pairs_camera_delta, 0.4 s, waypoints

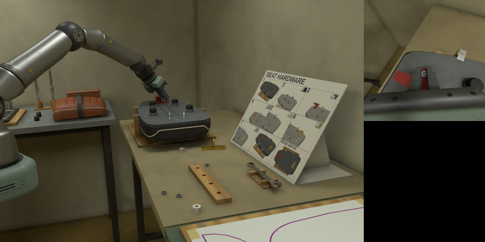R -78 -114 1646, 50 60 63, 70 14 -70, 12. Base. Camera 418, -4 -97 -25

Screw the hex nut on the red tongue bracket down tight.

position x=-1 y=+0 z=+1 rotation rx=+0.4 ry=+14.0 rz=+3.7 grip=+15 | base forward=+0 left=+0 turn_left=+0.0
